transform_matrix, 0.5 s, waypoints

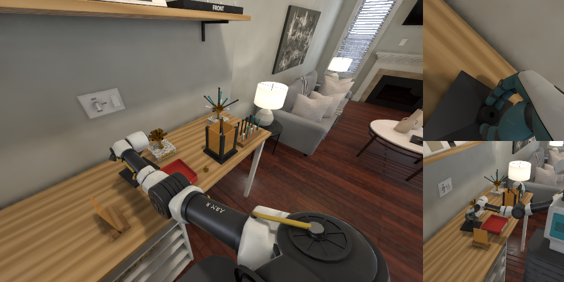R 712 -50 59, 0 0 -100, 96 27 0, 28, tips 15 23 125, 23 66 125, 6 67 125, -10 43 56, -22 42 51. Base. Head -37 38. Camera 66 -54 625, 62 -48 -62, -61 -80 1
matrix: -0.267 0.964 0.002 0.712 0.964 0.267 -0.001 -0.050 -0.002 0.001 -1.000 0.059; gripper: 0.028; thumb: 0.015 0.023 0.125; index: 0.023 0.066 0.125; middle: 0.006 0.067 0.125; ring: -0.010 0.043 0.056; little: -0.022 0.042 0.051
base: 0.000 0.000 0.000
head: -0.650 0.664

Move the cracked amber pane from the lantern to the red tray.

matrix: -0.266 0.964 -0.002 0.694 0.964 0.266 0.003 -0.074 0.003 -0.001 -1.000 0.129; gripper: 0.038; thumb: 0.015 0.019 0.125; index: 0.023 0.073 0.125; middle: 0.006 0.074 0.125; ring: -0.010 0.041 0.064; little: -0.021 0.040 0.056
